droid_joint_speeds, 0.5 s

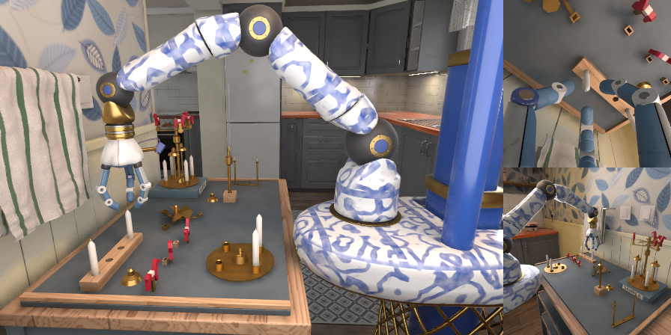R joints -3 41 -4 75 3 63 -103, 616 8 945, 1 0 -100, -20 98 0, 38, tips 0 -27 146, 23 13 147, -24 13 147. Torso joints 517. Camera 321 668 1191, 1 -97 -25, -100 -1 -1

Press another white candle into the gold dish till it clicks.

[0.00, 0.03, 0.00, -0.04, 0.00, 0.02, 0.00, 0.76, 0.000, 0.006, 0.000, -0.007, -0.004, 0.000, 0.004, -0.002, 0.000, 0.000]
